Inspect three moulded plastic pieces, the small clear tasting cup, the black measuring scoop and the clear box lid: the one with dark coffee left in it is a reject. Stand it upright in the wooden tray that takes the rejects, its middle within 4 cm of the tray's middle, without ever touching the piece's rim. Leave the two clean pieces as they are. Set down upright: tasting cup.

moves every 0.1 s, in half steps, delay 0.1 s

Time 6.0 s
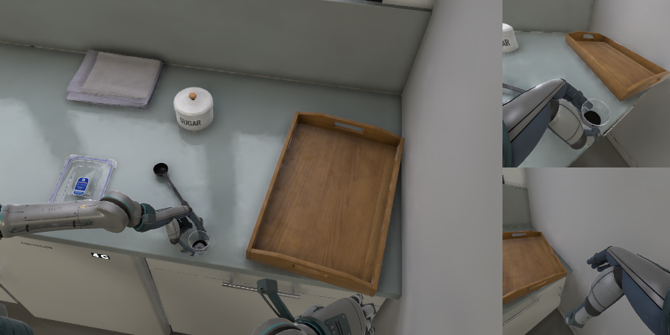C555 R530701320496593537596493528093t515490622i521603619m504605623r487605619l472601598e490673210 L468774387557568453448486416036t515484622i524433623m507435623r492469575l482469567e343732368

L502460500
L505446503
L511436504
L515440505
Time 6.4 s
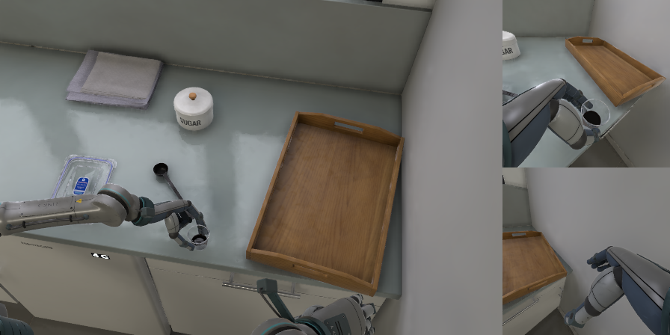C555 R530701320496593537596493528093t515490622i521603619m504605623r487605619l472601598e490673210 L469764387557568453448486416035t515484622i524433623m507435623r492469575l482469567e344731369

L518452508
L516470506500500498500
L509486502
hold
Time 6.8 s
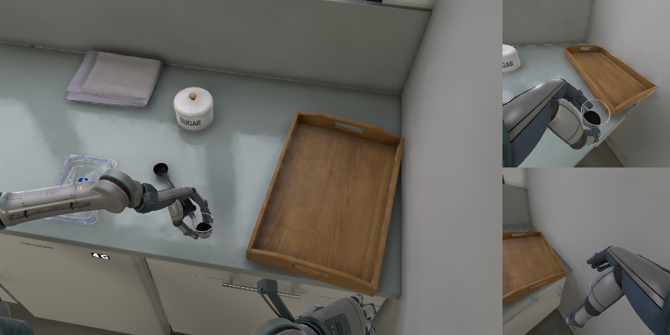C555 R530701320496593537596493528093t515490622i521603619m504605623r487605619l472601598e490673210 L473755388557567453448486416035t515484622i524433623m507435623r492469575l482469567e347730372

hold
hold
L514496507500496500500
L532490513500494500500
